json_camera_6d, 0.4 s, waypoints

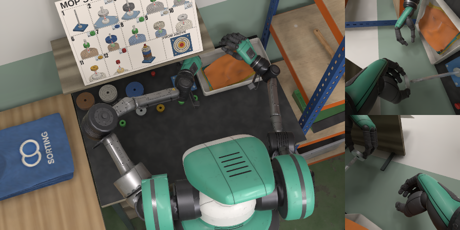R 208 -282 1845, -76 -33 55, -28 -60 -75, 20, tips 15 29 124, 21 64 125, 4 65 125, -12 64 122, -28 67 109. L 43 -209 1740, -42 -37 83, -79 60 -14, 29, tips 15 -24 124, 22 -75 126, 4 -62 124, -12 -62 122, -28 -65 110. Base. Camera 1709, -4 -41 -91
{"right": {"position": [0.208, -0.282, 1.845], "rotation": [-0.582, 0.725, -0.369, -0.278, -0.603, -0.748], "gripper": 0.020, "thumb": [0.015, 0.029, 0.124], "index": [0.021, 0.064, 0.125], "middle": [0.004, 0.065, 0.125], "ring": [-0.012, 0.064, 0.122], "little": [-0.028, 0.067, 0.109]}, "left": {"position": [0.043, -0.209, 1.740], "rotation": [0.450, 0.709, 0.542, -0.786, 0.603, -0.136], "gripper": 0.029, "thumb": [0.015, -0.024, 0.124], "index": [0.022, -0.075, 0.126], "middle": [0.004, -0.062, 0.124], "ring": [-0.012, -0.062, 0.122], "little": [-0.028, -0.065, 0.110]}, "base": [0.000, 0.000, 0.000]}

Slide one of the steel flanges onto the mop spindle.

{"right": {"position": [0.207, -0.282, 1.845], "rotation": [-0.582, 0.725, -0.369, -0.278, -0.603, -0.748], "gripper": 0.020, "thumb": [0.015, 0.029, 0.125], "index": [0.021, 0.064, 0.125], "middle": [0.004, 0.065, 0.125], "ring": [-0.012, 0.065, 0.122], "little": [-0.028, 0.067, 0.109]}, "left": {"position": [0.045, -0.206, 1.742], "rotation": [0.439, 0.684, 0.582, -0.785, 0.608, -0.122], "gripper": 0.014, "thumb": [0.016, -0.039, 0.120], "index": [0.021, -0.060, 0.123], "middle": [0.004, -0.061, 0.124], "ring": [-0.012, -0.062, 0.122], "little": [-0.028, -0.064, 0.110]}, "base": [0.000, 0.000, 0.000]}
